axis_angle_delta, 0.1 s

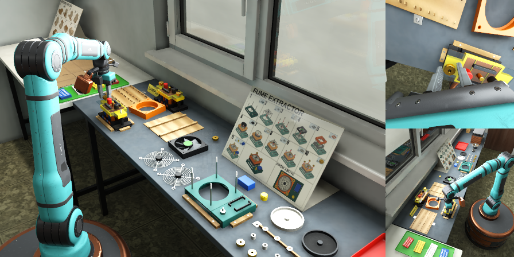R 333 569 97, 0 1 -100, 74 -67 -1, 33. Base. Camera 180 -1197 894, 27 83 -49, 95 -32 -2

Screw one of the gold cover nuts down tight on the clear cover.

position: 0.0 0.0 0.0; rotation: -0.04 -0.05 1.00 2.7
base: 0.0 0.0 0.0
